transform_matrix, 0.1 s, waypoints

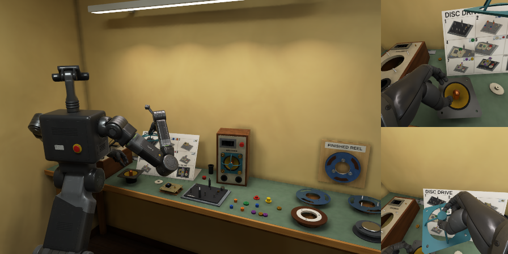R 398 -263 313, 17 62 -77, 97 -26 0, 12, tips 15 28 124, 15 66 125, 7 45 63, -10 43 56, -22 42 51. L 312 -102 121, 9 -49 -87, -98 -18 0, 38, tips 15 -20 124, 24 -74 125, 6 -73 125, -10 -40 66, -21 -39 59. Base. Camera -1314 -908 836, 94 21 -26, 21 -98 -2
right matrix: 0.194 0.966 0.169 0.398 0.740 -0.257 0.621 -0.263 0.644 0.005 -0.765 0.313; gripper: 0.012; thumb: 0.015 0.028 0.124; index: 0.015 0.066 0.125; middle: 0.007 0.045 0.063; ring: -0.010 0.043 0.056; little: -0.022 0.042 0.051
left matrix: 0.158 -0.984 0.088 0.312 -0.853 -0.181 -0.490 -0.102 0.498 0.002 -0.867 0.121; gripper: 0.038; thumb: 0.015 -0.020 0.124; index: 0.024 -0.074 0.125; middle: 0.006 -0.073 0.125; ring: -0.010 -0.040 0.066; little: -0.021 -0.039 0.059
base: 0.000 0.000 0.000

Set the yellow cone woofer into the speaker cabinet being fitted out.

right matrix: 0.199 0.965 0.168 0.398 0.738 -0.261 0.622 -0.263 0.644 0.000 -0.765 0.313; gripper: 0.000; thumb: 0.015 0.039 0.121; index: 0.016 0.055 0.122; ring: -0.010 0.043 0.055; little: -0.021 0.041 0.051
left matrix: 0.158 -0.984 0.088 0.312 -0.853 -0.181 -0.490 -0.102 0.498 0.002 -0.867 0.122; gripper: 0.037; ring: -0.009 -0.040 0.066; little: -0.020 -0.039 0.060
